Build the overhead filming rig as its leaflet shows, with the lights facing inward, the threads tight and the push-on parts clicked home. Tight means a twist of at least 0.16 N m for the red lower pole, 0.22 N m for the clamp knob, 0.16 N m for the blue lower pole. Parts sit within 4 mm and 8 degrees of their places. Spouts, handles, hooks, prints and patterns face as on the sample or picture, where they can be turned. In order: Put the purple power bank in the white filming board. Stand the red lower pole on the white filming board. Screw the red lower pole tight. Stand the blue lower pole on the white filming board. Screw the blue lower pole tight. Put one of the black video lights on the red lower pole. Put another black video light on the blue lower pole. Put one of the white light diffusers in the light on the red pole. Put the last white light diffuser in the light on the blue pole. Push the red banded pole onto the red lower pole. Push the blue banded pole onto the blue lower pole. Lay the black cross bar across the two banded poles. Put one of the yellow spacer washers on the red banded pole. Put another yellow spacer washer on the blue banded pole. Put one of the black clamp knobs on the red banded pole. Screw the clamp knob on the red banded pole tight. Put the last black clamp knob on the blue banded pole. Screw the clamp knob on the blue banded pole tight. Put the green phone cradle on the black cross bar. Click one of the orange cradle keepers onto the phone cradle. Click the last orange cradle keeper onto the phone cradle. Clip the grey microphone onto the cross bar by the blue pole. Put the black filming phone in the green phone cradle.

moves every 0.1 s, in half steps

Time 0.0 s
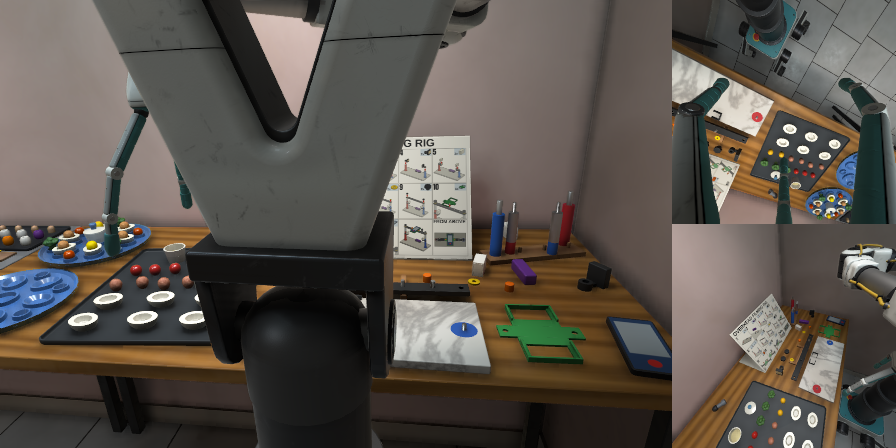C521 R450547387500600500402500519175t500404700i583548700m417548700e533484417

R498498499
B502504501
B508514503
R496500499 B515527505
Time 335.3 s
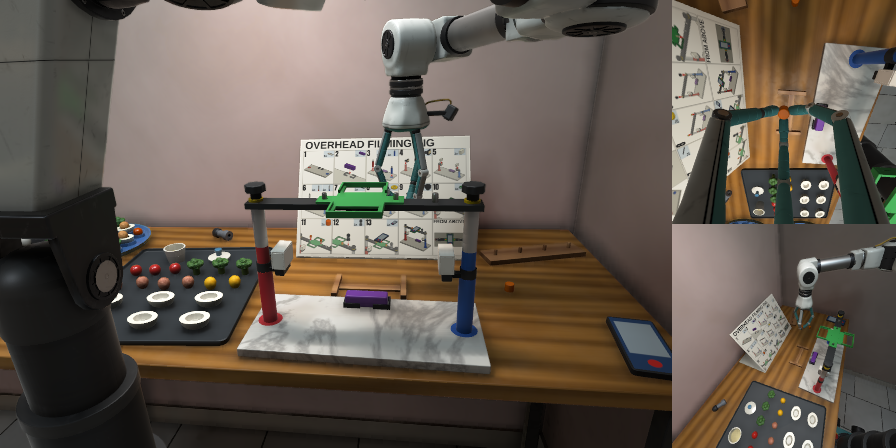C521 R530564458500600500441501420012t500485698i512507699m492504699e566482377

R408386476500544500500
R407392468500546500500e497472518
R404398459498546499500
R406408443499548502500
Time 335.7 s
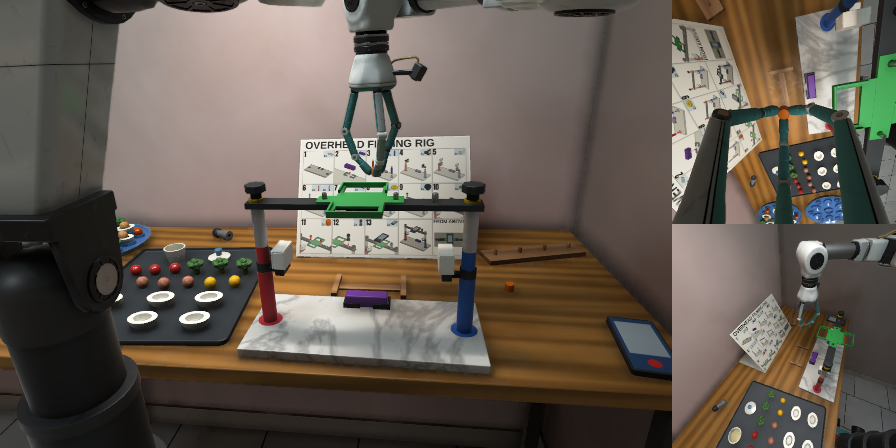C521 R514547453501600501421501438012t500485698i512507699m492504699e565478380

R407420424499550502500
R415442402499550502500
R425462387497548500500
R435480377499546502500
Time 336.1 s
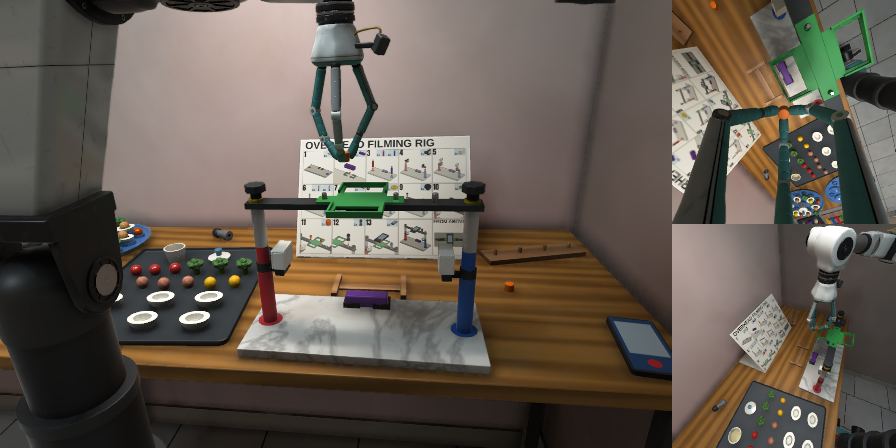C521 R500537437501600501407501463012t500485698i512507699m492504699e565475380

R443494376499542502500
R453502395499534502500
R466506425497524500500
R480504460t500508498i490492496m510495497
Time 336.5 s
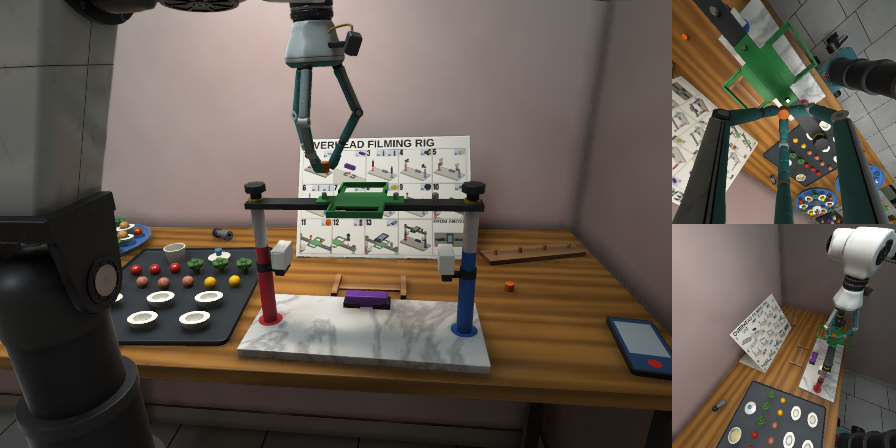C521 R493538421501600501402501481012t500485698i512507699m492504699e567475375

R489502482t500506499i492493497m508496498
Rt500506498
Rt500507498
Rm507496497
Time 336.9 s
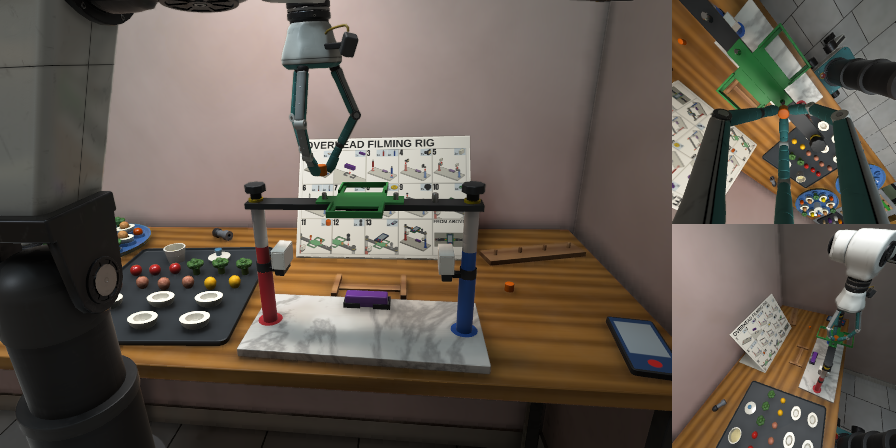C521 R492538419500600500402500482013t500485699i513506699m492504699e567475375

R498498499
R500506497
R502518497
R502530494
R501538496503500500500
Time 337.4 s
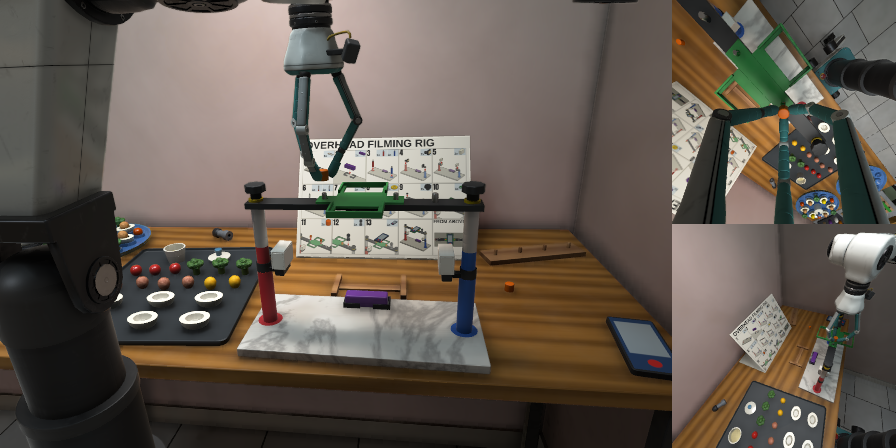C521 R493541419500600500402500482013t500485699i513506699m492504699e567476373

R500536497i490494496
R500532497e503500480
R497522498
hold
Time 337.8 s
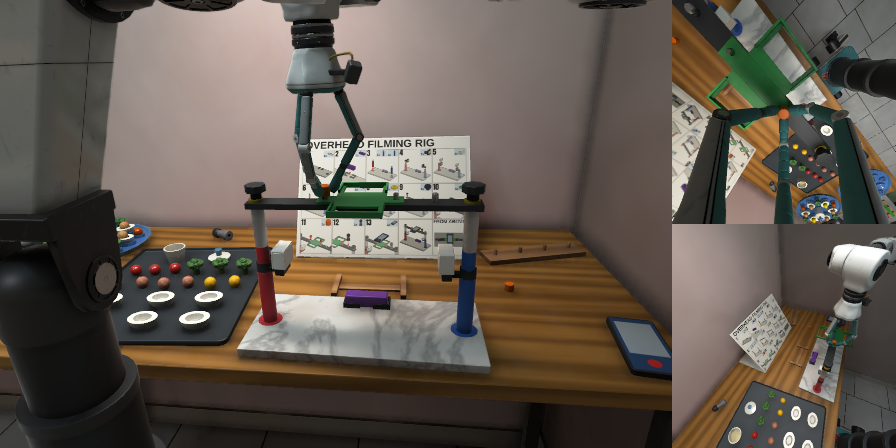C521 R493546419500600501402501482013t500485699i512507699m492504699e567477372

hold
hold
hold
Rt500504499i495497498m504497498
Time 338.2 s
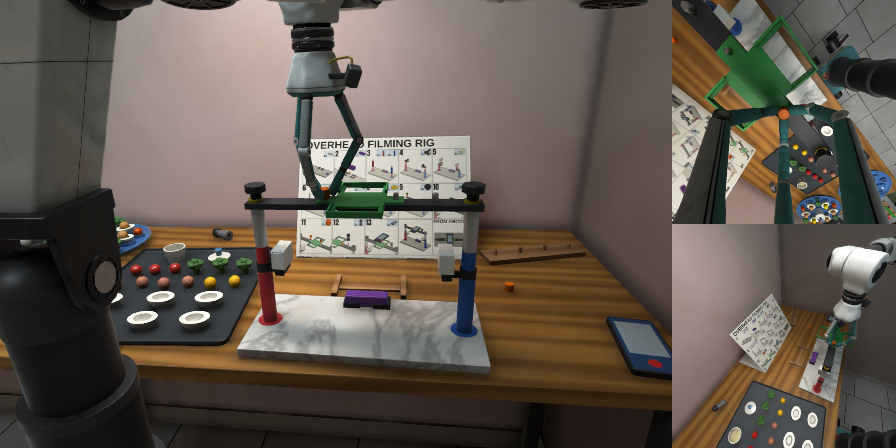C521 R493547419500600501402500482013t500485699i512507699m492504699e567477372

R498494499t500501500i500500501m501500500
R500488497t500499500i501500500m499501500
R500482497t500498500i501500500m499501500
R501476496t500497500i502500499m498501500
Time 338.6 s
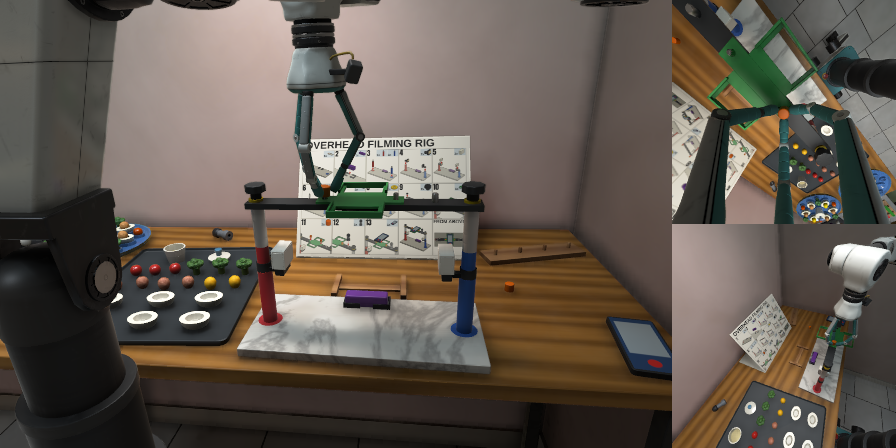C521 R493546419500600501402501482016t500484699i514508700m490506700e568477372

R501476496i502501500
R501482496i501501500m497501500
Rt500501500m495503500
Rt500501500i501500500
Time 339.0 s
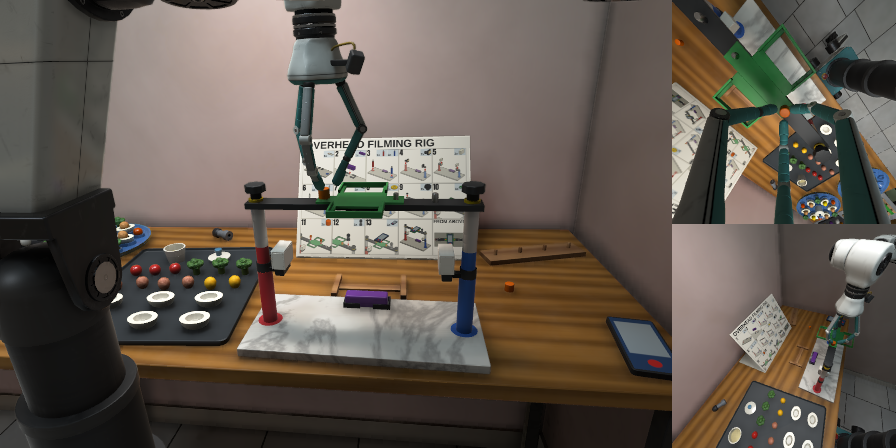C521 R494543419500600501402501482021t500482699i515509699m486507700e568476371

hold
Rt500499500
R496498499i500501500
R496498499499500502500t500504500i496498500m505497499
R496500499t500504500
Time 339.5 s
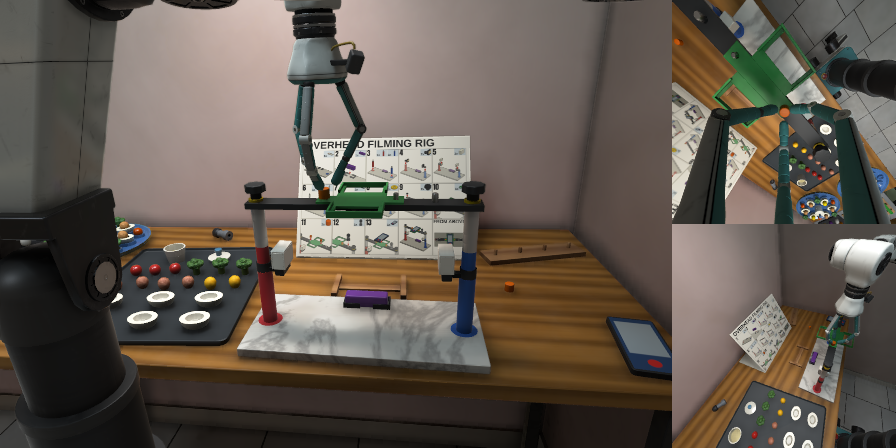C521 R494543419500600500402500482018t500484699i514508699m487508699e568476371

R496500499497500500500t500504500i496498500m505497500
Rt500504500i496498500m504498500
R496500499t500504500i496498500m504498500
R497502498t500504500i496498500m504498500
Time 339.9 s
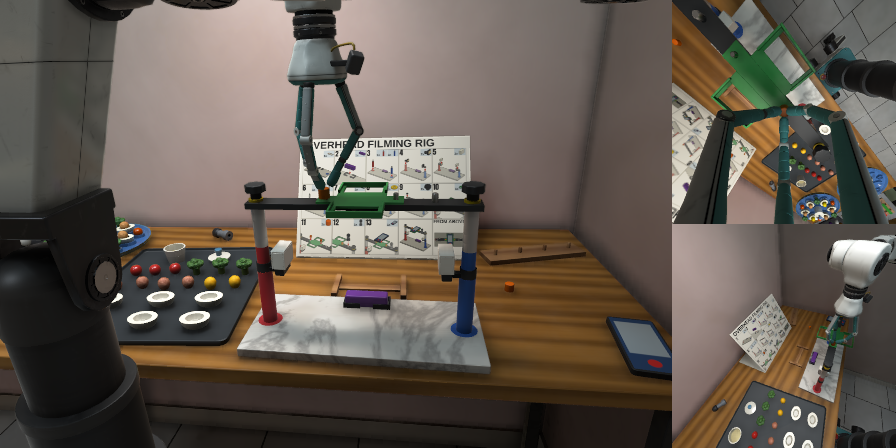C521 R494543419500600499402500482007t500489699i509505699m492505699e568476372

Rt500504500i496498500m504498500
Rt500504500i496498500m504498500
R497504498t500504500i496497500m504498500
R497510498t500504500i496497500m504498500
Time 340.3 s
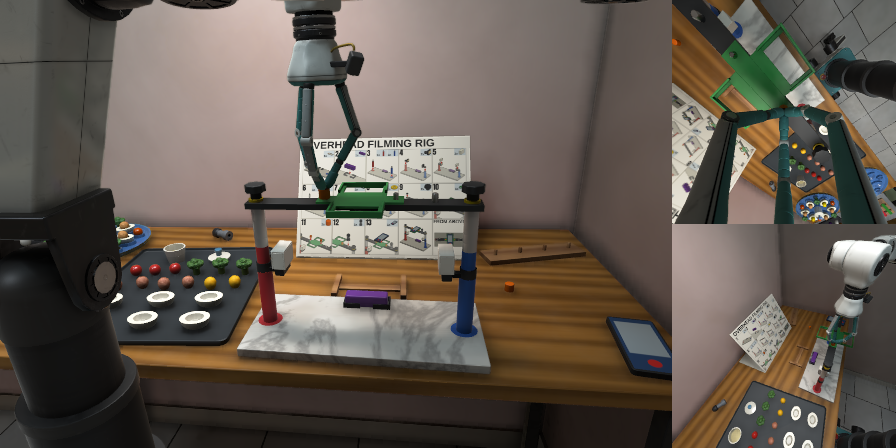C521 R494544419500600499402500482000t500493700i506503700m495503700e568476371

R497516498t500502499i496498498m504498498
R498524499t500513495i483491493m516491493
R498530499t500523490i471484485m528484485
R498532499t500528487i466480481m533481481
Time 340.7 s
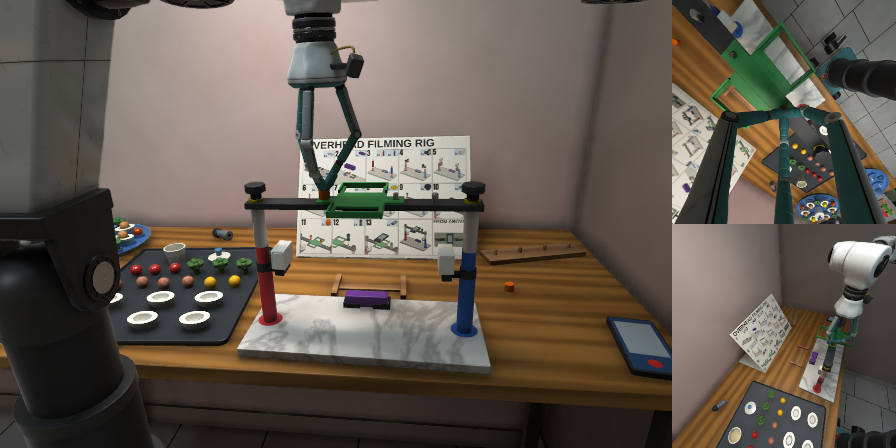C521 R494544418500600500402500482000t500495698i504502698m497502698e568476371

R497534498t500526488
R498536499i467482482
R498536499
Rt500497502i501502502m499501502
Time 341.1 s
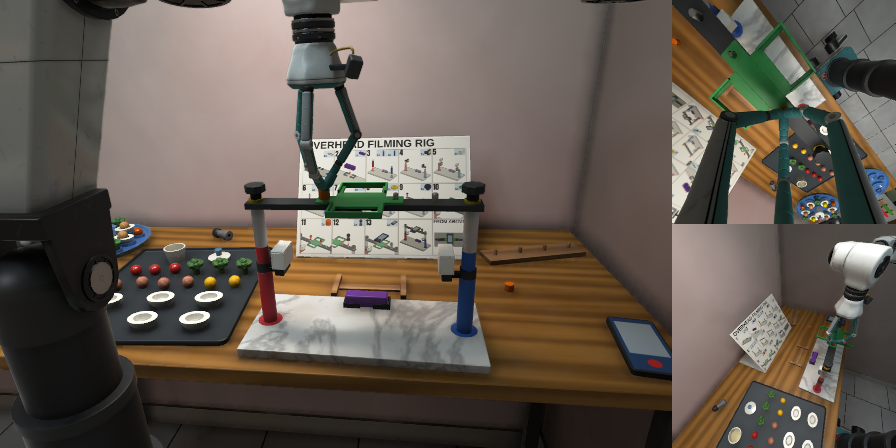C521 R494544418500600500402500482000t500495697i504501697m497501697e568476371

Rt500500502i499500502m501500502
Rt500500502
R500536500t500500502i499501502m501500502
hold
Ri498500502
R500532500t500491502i508506502m491506502
R500516500t500484502i514509502m485509502
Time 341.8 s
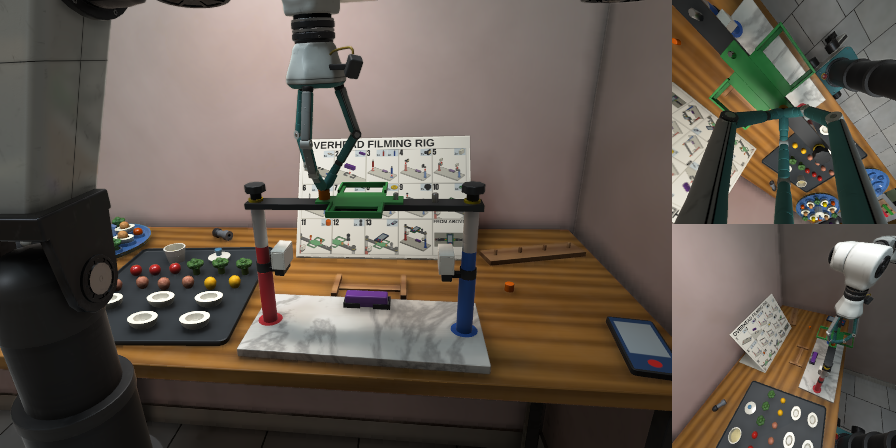C521 R493544418500600500402500482000t500494697i505502697m495502697e568477371

R500504500t500481503i516511503m483510503
R500494500t500479504i517511504m483511504
R501492498t500479505i502501500m498501500
R497494498t500501500i496497499m504498499
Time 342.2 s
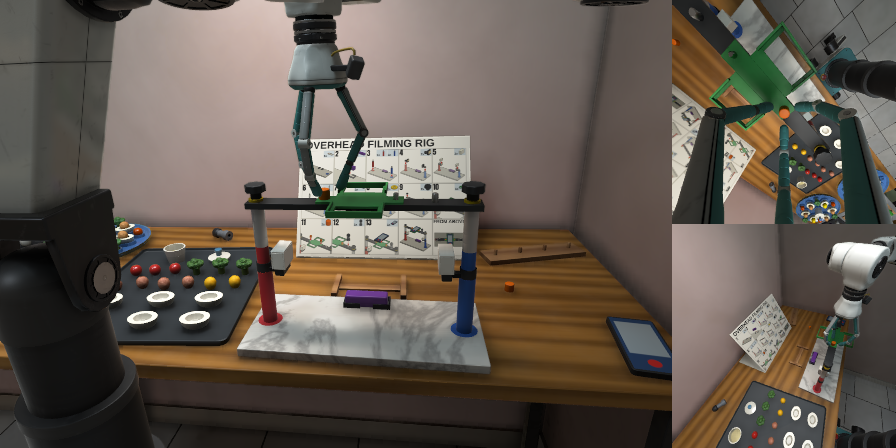C521 R494545419500600499402500482038t500473700i521513700m479513700e568477371

R495504496t500508499
R494512498i497498500m503498500
R495514496
Rt500501500
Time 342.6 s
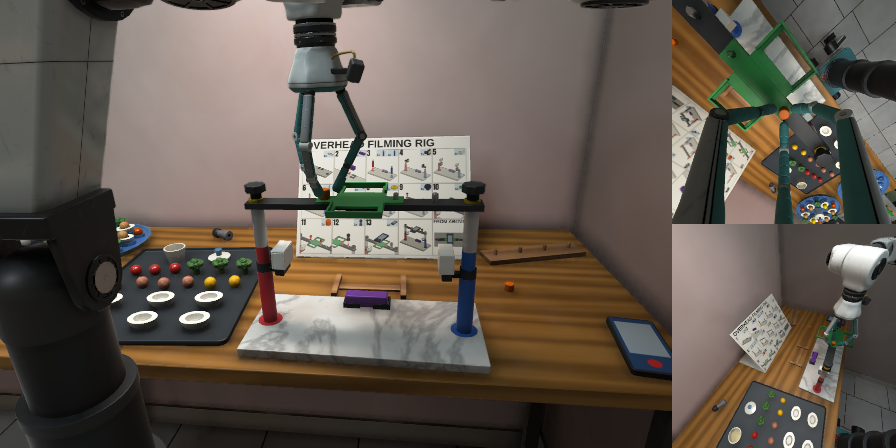C521 R494546419500600499402500482025t500481699i516509699m484509699e568477371

hold
hold
R496500499t500501500i499499500m501499500
R497502500t500505500i496498500m504498500
Ri496498500m504498500
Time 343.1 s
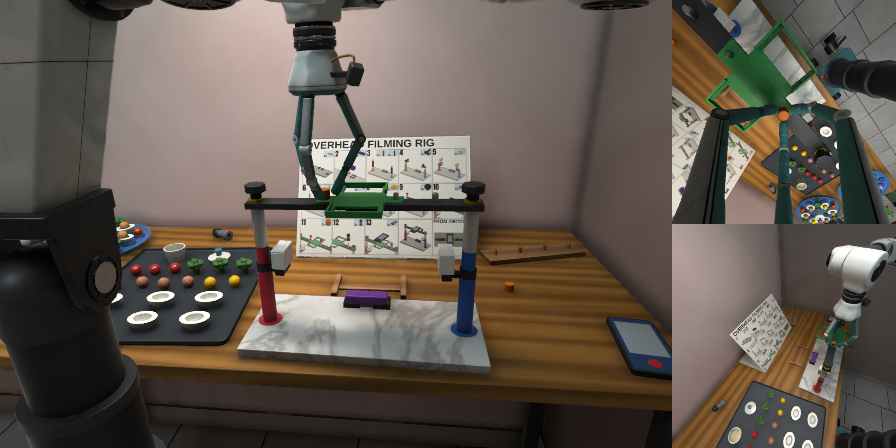C521 R494547419500600499402500482023t500482699i515509699m485509699e567477371

R497502498t500501500i499500500m501500500
R497500498t500501499i498499499m502499499
R497496498t500502499
R497492498
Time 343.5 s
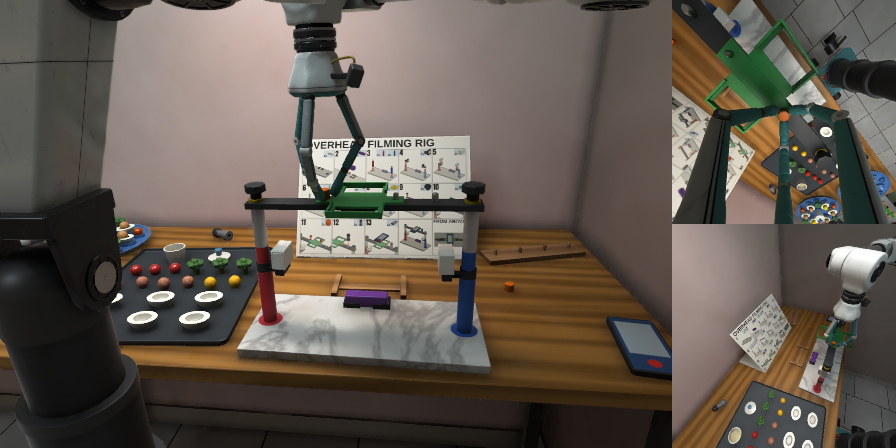C521 R494547419500600499402500482016t500485699i512507699m487507699e568477371

R497490498i498499500
Rt500501500
Rm502499500
hold
hold
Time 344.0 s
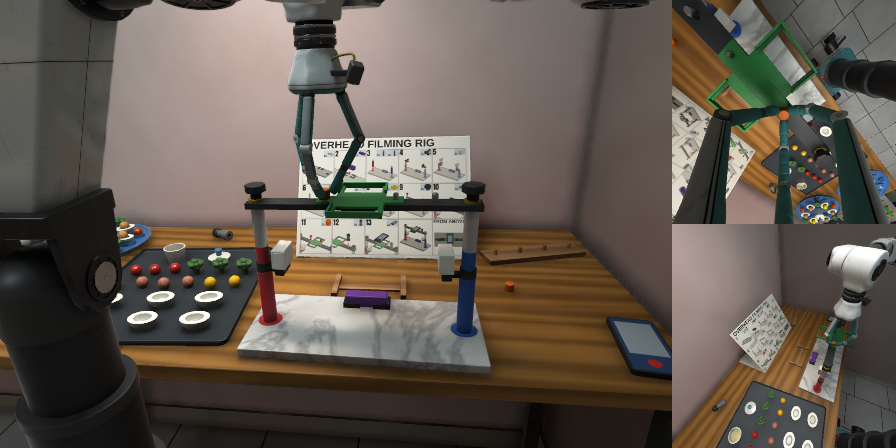C521 R494546419500600499402500482015t500485699i512507699m488507699e568477371

hold
R497494498i499500500m501500500
R498480499t500499500i501500500m499500500
R500468503t500498500i501501500m499501500
R516460515t500497500i502501500m498501500
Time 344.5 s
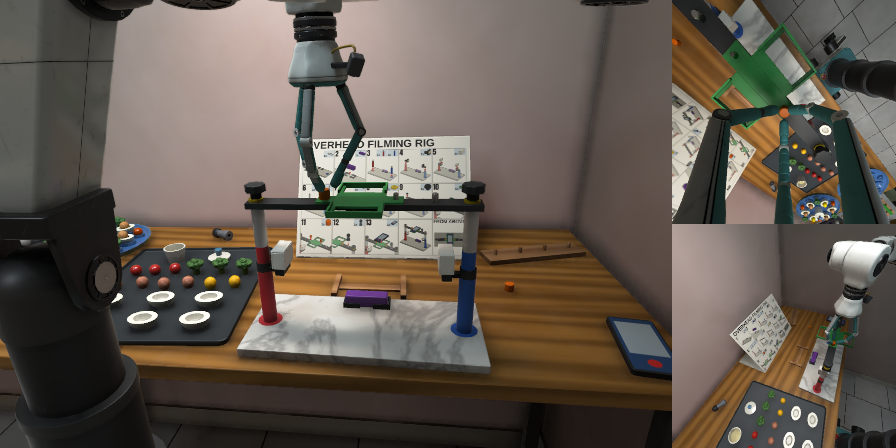C521 R494543419500600499402500482018t500484699i513508700m487508700e568477371

R535464531t500493500i507504500m493504500
R563474552t500488500i512506500m489506500
R584486568
R599498578i505503500
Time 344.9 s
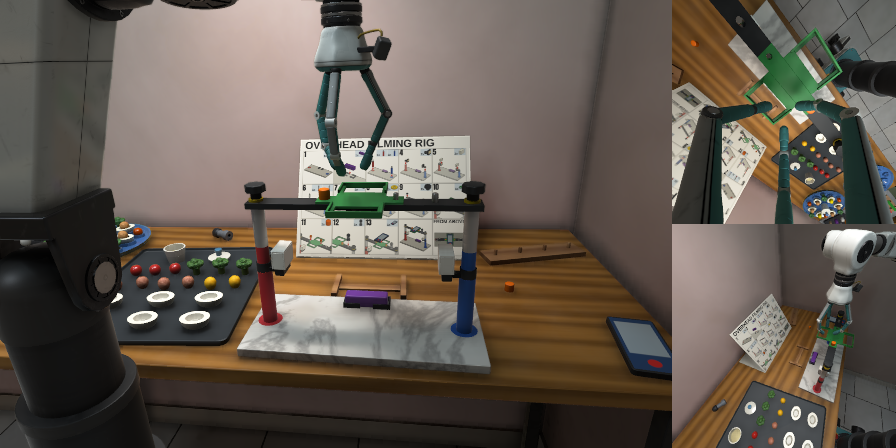C521 R505539428500600499402499482042t500472699i524513700m476514700e568475368

R605506580
R608514575
R610520569
R615530560
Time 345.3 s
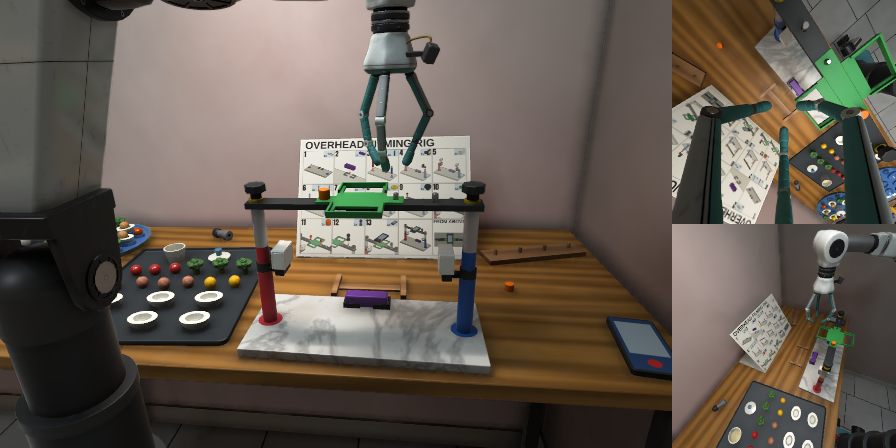C521 R524542441499600499402499482043t500471699i524514700m476514700e569476365

R615540550e504498481
R615550540
R613558532
R612568521
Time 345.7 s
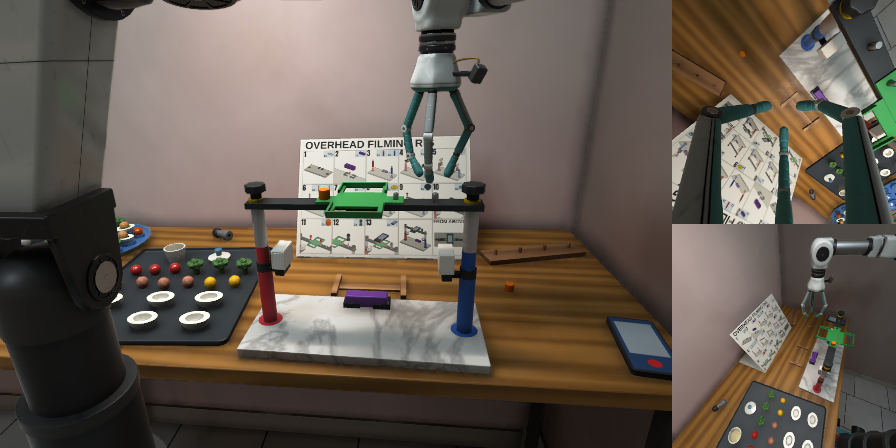C521 R542550448499600499402499482043t500471699i524514700m476514700e569476363

R609576511
R605580503
R601584498
R595590496
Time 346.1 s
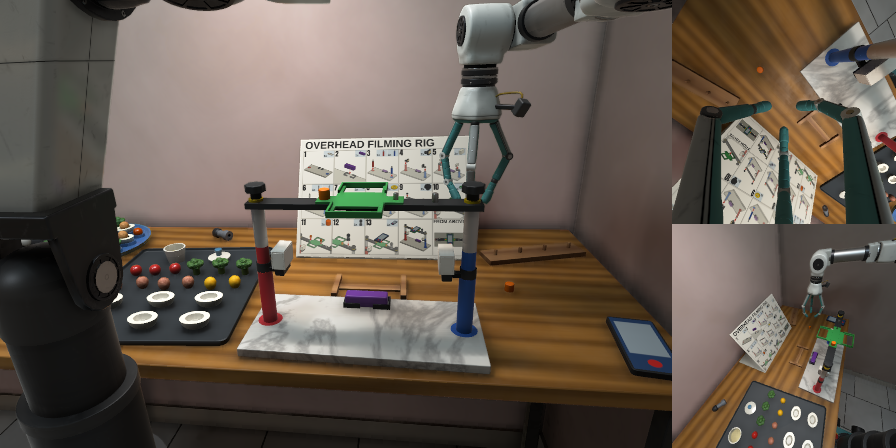C521 R563566449499600499402499482044t500471699i524514700m476514700e569478362

R591596495
R582602496
R575608496
R561614495
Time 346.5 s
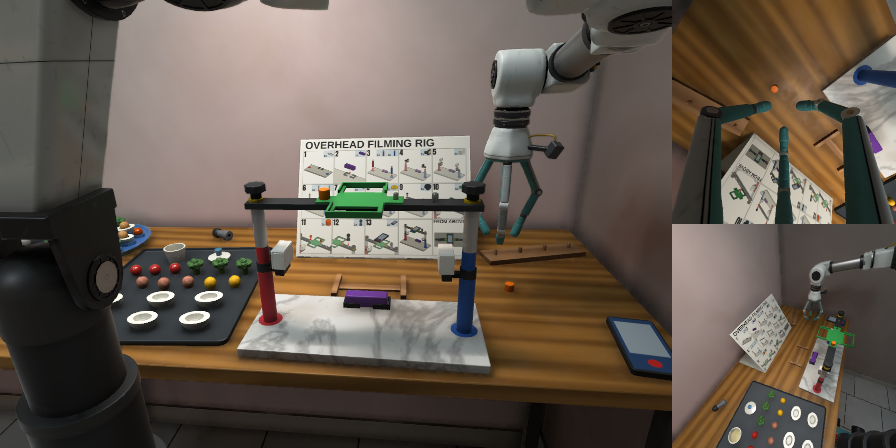C521 R576581448499600499402499482044t500471699i524514700m476514700e568482364

R545614496
R527594497
R512568497e492524521
R502536497e495512516
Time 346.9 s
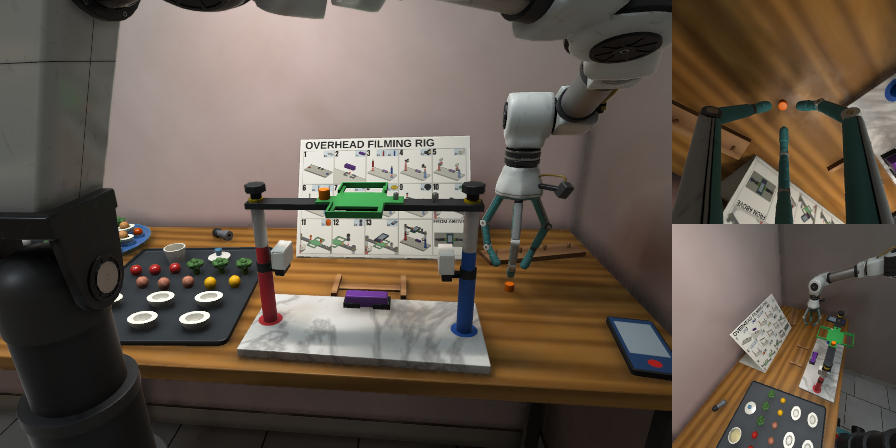C521 R583600448499600499402499482044t500471699i524514700m476514700e567488368

hold
hold
hold
hold
R497508500t500504500i495497500m505497500
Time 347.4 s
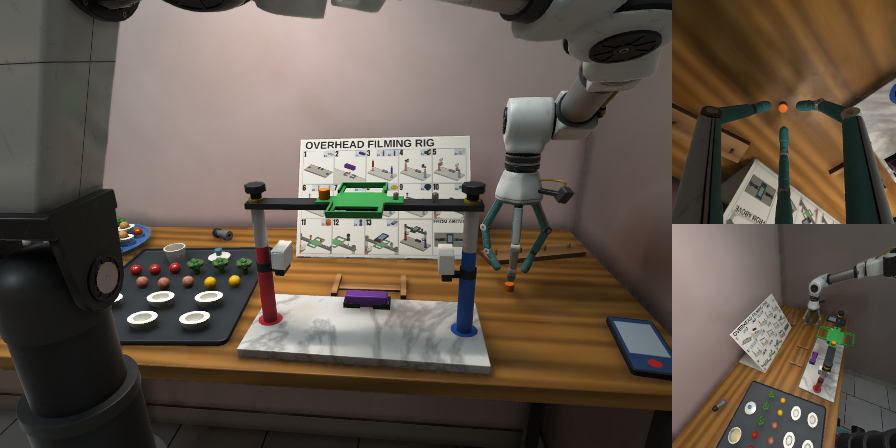C521 R583601448500600499402500482044t500471699i524514700m476514700e567488369

R497518500
R497530500503500500500t500504500i495497500m505497500
R497536500t500504500i495497500m505497500
R498532499t500504500i495497500m505497500
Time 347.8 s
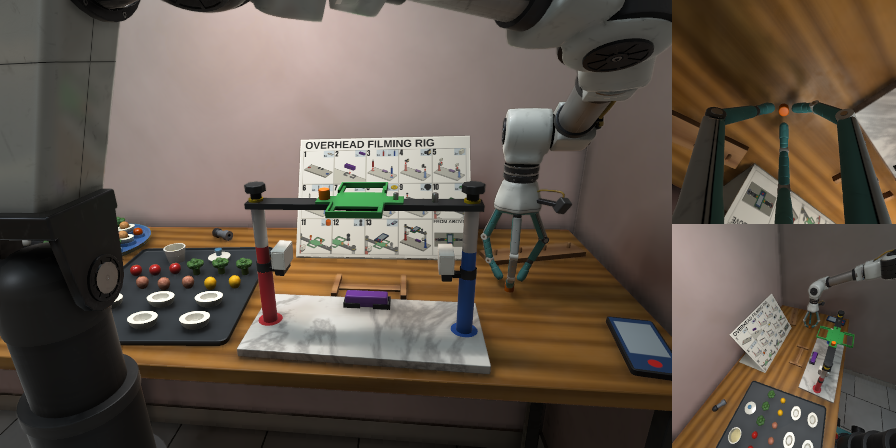C521 R583607448500600500402500482028t500478699i517510700m483510700e566490371

R498524499t500504500i495497500m505497500
R498512499t500504500i495497500m505497500
Rt500504500i495497500m505497500
Rt500504500i495497500m505497500
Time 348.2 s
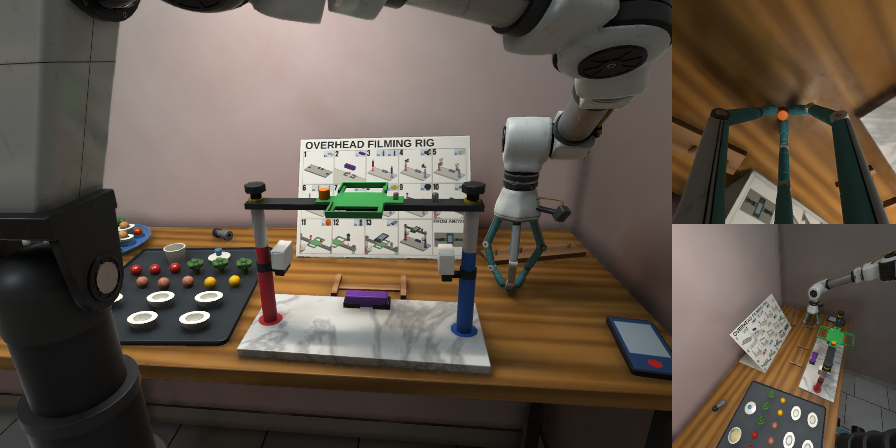C521 R583609449500600500402500482016t500483699i511506700m489506700e566492372

Rt500504501i499500500m501500500
Rt500502499i496498498m504498498
Rt500506498i490494496m510494496
Rt500509496i485491494m515491494
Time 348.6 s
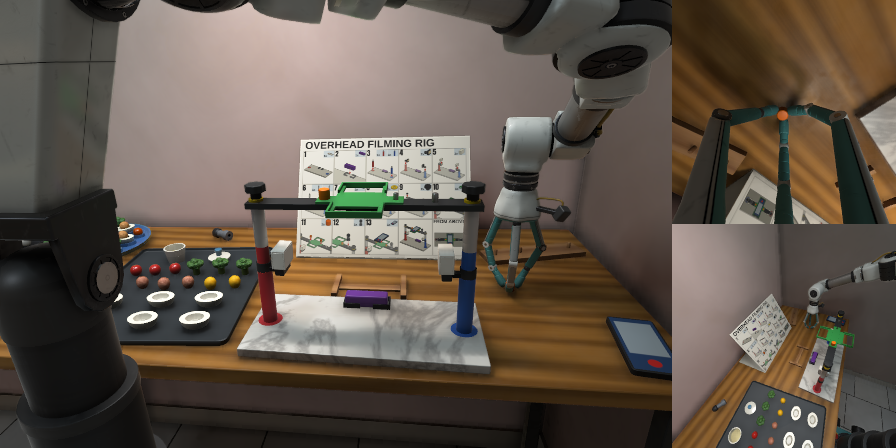C521 R583609449500600501402500482013t500484699i510506699m490506699e566492372

Rt500510496
hold
hold
hold
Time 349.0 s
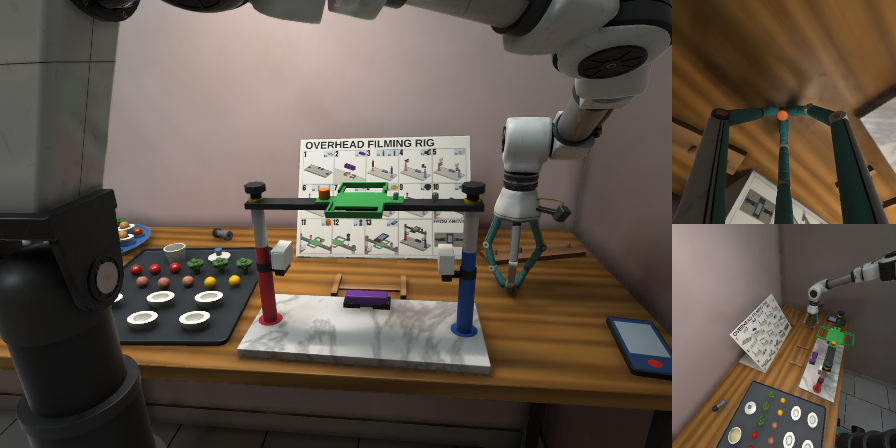C521 R583609449500600501402500482012t500484698i510506699m490505699e566492372

R497482498
R497462498
R497432498
R495406496
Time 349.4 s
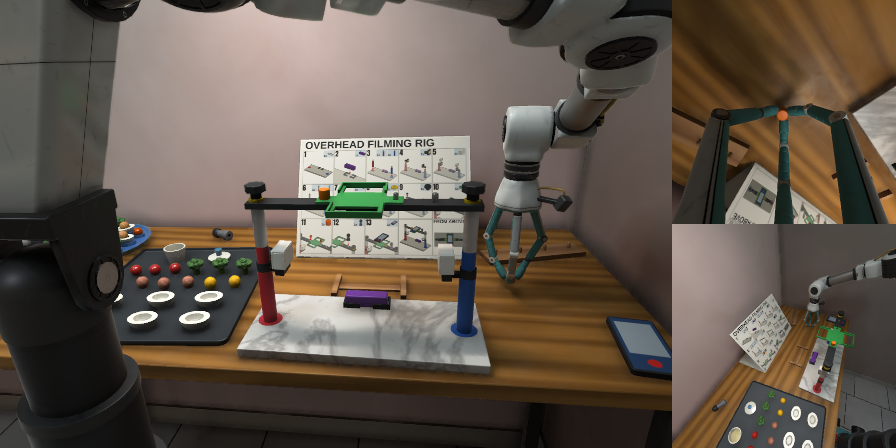C521 R583605448500600501402500482012t500484698i510506699m490505699e566490370

R492382494
R484370491
R472364484
R459366477
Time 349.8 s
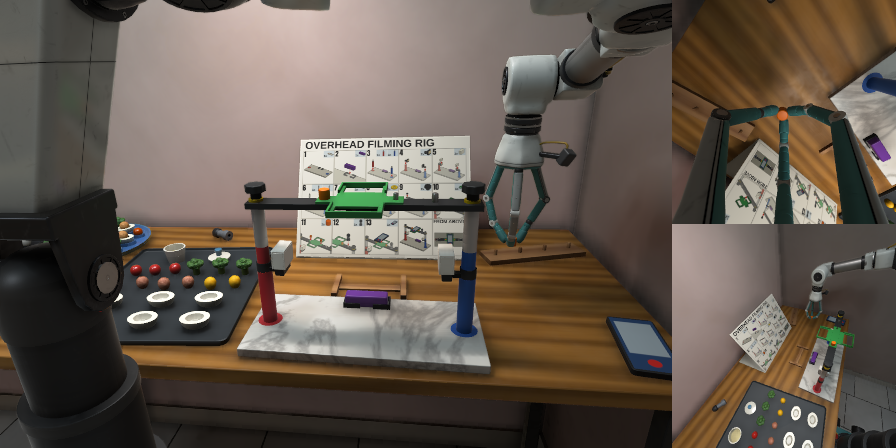C521 R581584447500600501402500482012t500484698i510506699m490505699e569482362

R444372468
R431382462
R419396452
R407408448
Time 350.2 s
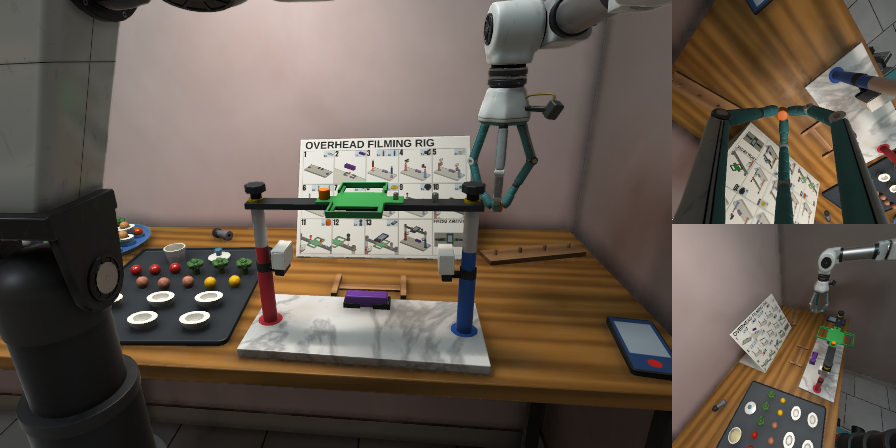C521 R569562441501600501402501482012t500484698i510506699m490505699e570476353

R396420443
R391432439
R386440438i487491494m514492494
R383444436
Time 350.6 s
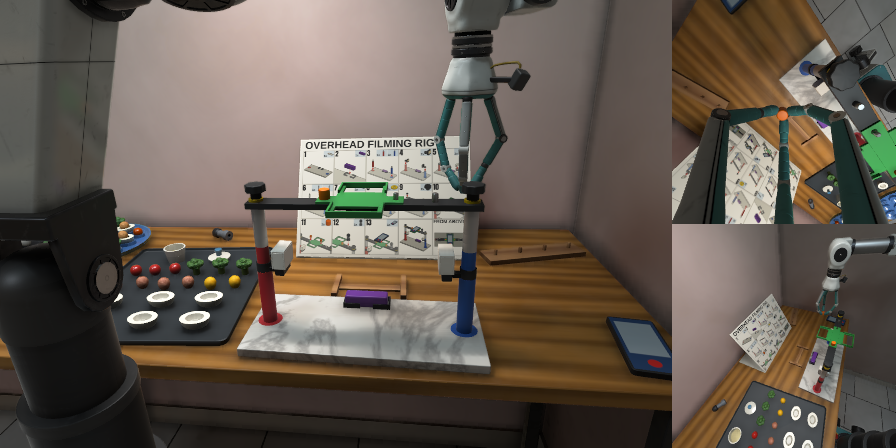C521 R550551431501600501402501482012t500484698i510505699m490505699e569472344

R383444436
R383446436
R386448435
R391452439
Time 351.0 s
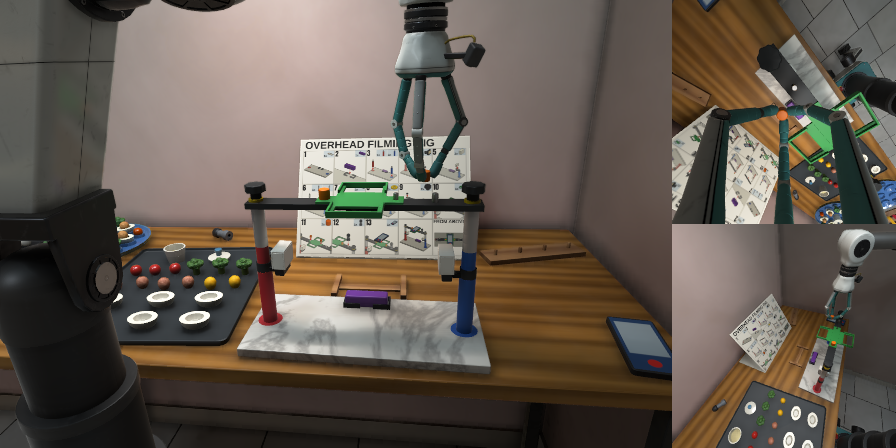C521 R531542420501600501402501482012t500484698i510505699m490505699e569471340

R410462450
R435476464
R461488479
hold
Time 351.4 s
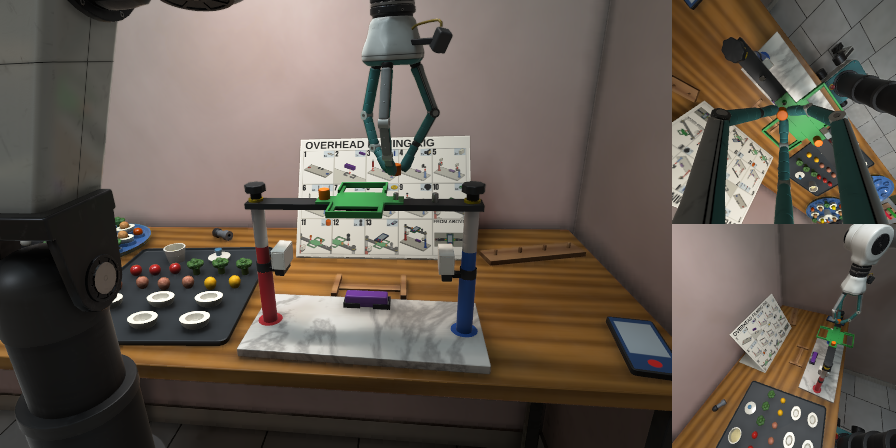C521 R520538415500600501402501482012t500484698i510505699m490505699e569471341

hold
hold
hold
R498512496
R500524493
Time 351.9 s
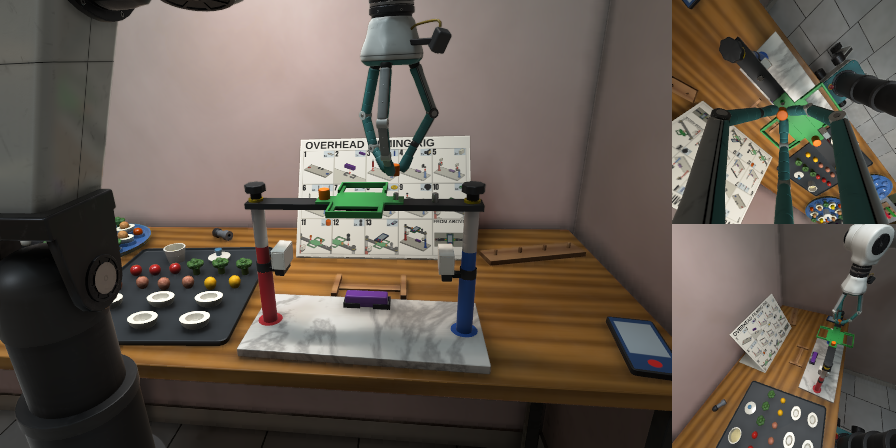C521 R520538415500600501402500482012t500484698i510505699m490505699e569471341

R500536493
R501536496
R500534497
R498526499
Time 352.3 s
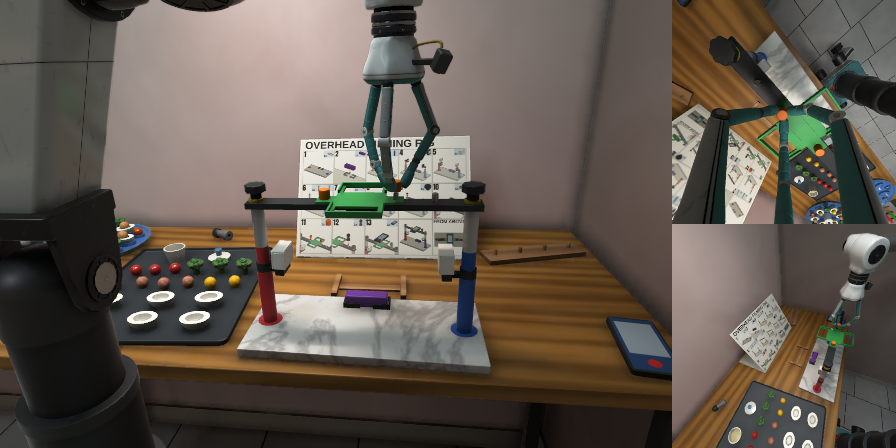C521 R521545414500600500402500482012t500484698i510505699m490505699e569471340

R497516498
R497506498
hold
hold
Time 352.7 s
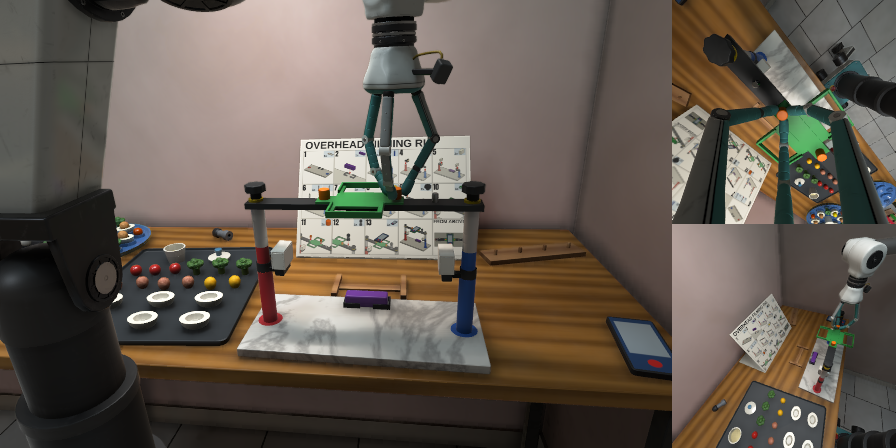C521 R521547414500600501402500482012t500484698i510505699m490505699e569471340

Rt500507498i490494496m510493496
R497494498t500502500i497498499m503498499
R498488499t500499500i501500500m500501500
R500482500t500499500i501501500m499501500
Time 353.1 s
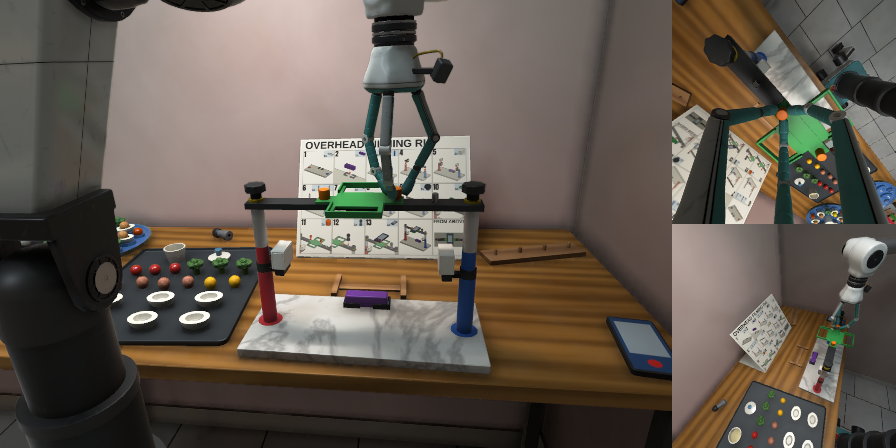C521 R521547414500600501402500482015t500483699i511506699m489506700e569471340

R500476500t500499500i501501500m499501500
R499476502t500499500i501501500m499501500
R499482502
Ri502501500m498501500
